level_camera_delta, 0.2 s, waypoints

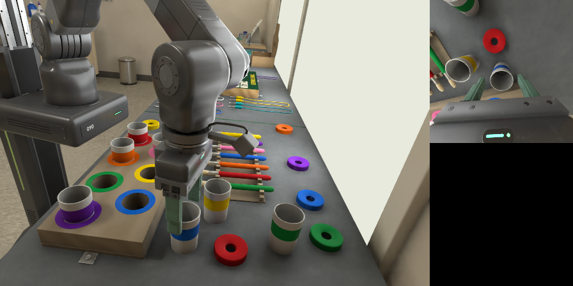R -29 301 344, 0 100 0, -29 0 -96, 72. Camera 382, 3 46 89, 100 -7 0

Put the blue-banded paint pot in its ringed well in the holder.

R499512501500500500500
